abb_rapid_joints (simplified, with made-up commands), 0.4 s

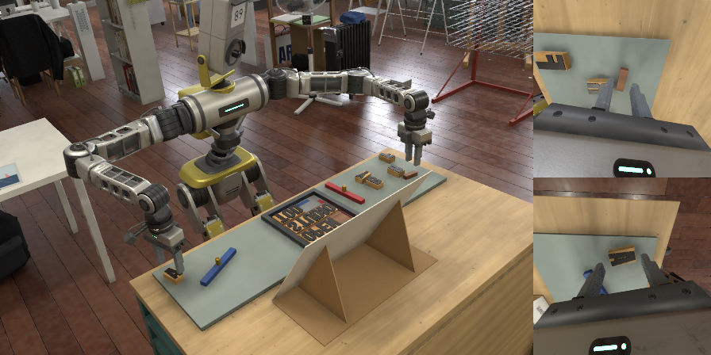R joints 110 79 -117 100 -87 83 94, 398 -435 69, 0 0 -100, -97 -26 0, 64. L joints 81 57 -76 71 83 -94 -87, 510 417 78, 0 0 -100, 98 -18 0, 30. Torso joints 381. Base. Camera 1405 -774 904, -71 48 -51, 60 79 -10
T_ROB_R: MoveAbsJ [110.4,79.2,-116.5,99.6,-87.4,83.1,94.4], v10, fine, tool0;
T_ROB_R: g_MoveTo 63.7;
T_ROB_L: MoveAbsJ [80.5,57.3,-76.3,71.1,83.1,-93.7,-87.5], v10, fine, tool0;
T_ROB_L: g_MoveTo 29.7;
Set_torso [381.0];
Set_base [0.0,0.0,0.0];

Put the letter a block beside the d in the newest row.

T_ROB_R: MoveAbsJ [106.9,78.6,-117.6,99.3,-88.6,78.6,94.7], v80, fine, tool0;
Set_base [0.2,0.0,0.0];
